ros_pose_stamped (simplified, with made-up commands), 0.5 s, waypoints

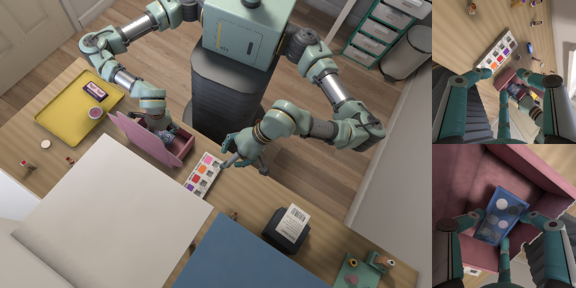R 450 -144 55, 0 0 -100, -99 16 0, 64, tips 0 -46 147, 31 20 146, -31 20 146. L 512 142 232, 34 -37 -87, 87 -22 43, 50, tips 0 33 147, 28 -17 147, -28 -16 147. Base. Camera 807 165 1035, -37 -9 -92, -40 91 7
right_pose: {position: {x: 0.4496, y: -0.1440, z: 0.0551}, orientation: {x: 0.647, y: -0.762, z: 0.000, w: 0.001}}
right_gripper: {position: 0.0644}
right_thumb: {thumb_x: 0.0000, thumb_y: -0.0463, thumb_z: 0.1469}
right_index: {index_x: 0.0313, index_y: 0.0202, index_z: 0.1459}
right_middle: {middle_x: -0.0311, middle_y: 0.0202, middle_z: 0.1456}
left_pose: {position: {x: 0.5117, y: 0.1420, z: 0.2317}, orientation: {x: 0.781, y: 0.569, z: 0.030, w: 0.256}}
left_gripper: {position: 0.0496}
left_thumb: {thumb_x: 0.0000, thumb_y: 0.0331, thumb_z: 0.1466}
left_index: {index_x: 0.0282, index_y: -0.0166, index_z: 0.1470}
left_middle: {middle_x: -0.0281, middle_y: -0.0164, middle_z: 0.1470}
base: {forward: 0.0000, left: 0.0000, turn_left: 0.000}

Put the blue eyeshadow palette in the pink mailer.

right_pose: {position: {x: 0.4490, y: -0.1444, z: 0.0185}, orientation: {x: 0.648, y: -0.762, z: 0.000, w: -0.001}}
right_gripper: {position: 0.0638}
right_thumb: {thumb_x: 0.0000, thumb_y: -0.0473, thumb_z: 0.1469}
right_index: {index_x: 0.0323, index_y: 0.0204, index_z: 0.1459}
right_middle: {middle_x: -0.0321, middle_y: 0.0204, middle_z: 0.1456}
left_pose: {position: {x: 0.5116, y: 0.1417, z: 0.2318}, orientation: {x: 0.781, y: 0.569, z: 0.030, w: 0.256}}
left_gripper: {position: 0.0494}
left_thumb: {thumb_x: 0.0000, thumb_y: 0.0328, thumb_z: 0.1469}
left_index: {index_x: 0.0284, index_y: -0.0167, index_z: 0.1471}
left_middle: {middle_x: -0.0284, middle_y: -0.0165, middle_z: 0.1471}
